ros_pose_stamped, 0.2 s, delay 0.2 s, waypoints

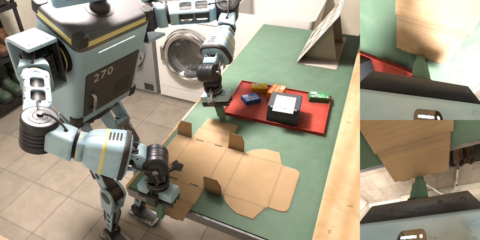R 571 -275 835, 0 -3 -100, 98 20 -1, 0. L 457 227 840, 27 9 -96, -93 -22 -28, 0. Base. Camera 1069 -723 1662, -54 60 -59, 77 63 -5
right_pose: {position: {x: 0.5713, y: -0.2752, z: 0.8351}, orientation: {x: 0.632, y: 0.775, z: -0.012, w: 0.011}}
right_gripper: {position: 0.0000}
left_pose: {position: {x: 0.4570, y: 0.2270, z: 0.8403}, orientation: {x: -0.777, y: 0.613, z: -0.077, w: 0.119}}
left_gripper: {position: 0.0000}
base: {forward: 0.0000, left: 0.0000, turn_left: 0.000}

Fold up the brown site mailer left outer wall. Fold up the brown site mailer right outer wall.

right_pose: {position: {x: 0.5703, y: -0.2667, z: 0.8356}, orientation: {x: 0.626, y: 0.780, z: -0.002, w: 0.002}}
left_pose: {position: {x: 0.4583, y: 0.2161, z: 0.8568}, orientation: {x: -0.767, y: 0.608, z: -0.125, w: 0.160}}
left_gripper: {position: 0.0001}
base: {forward: -0.0001, left: 0.0003, turn_left: 0.000}
